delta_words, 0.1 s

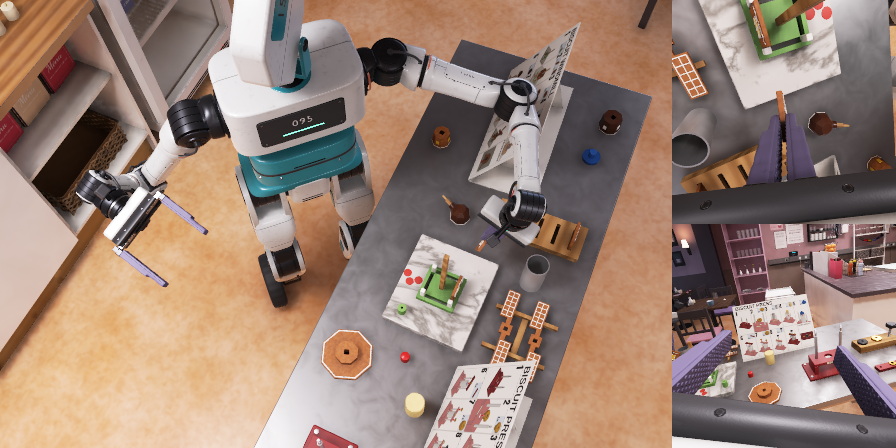R -425 1330 637, 79 16 -60, -62 26 -74, 128. L 264 1554 769, -18 96 21, -79 -27 55, 6. Base. Camera 1725, -6 88 47, 100 7 0

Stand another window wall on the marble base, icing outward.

L left 16 up 1 near 9 tipnear 3 cw 15 tipleft 5 open 1 B500500500
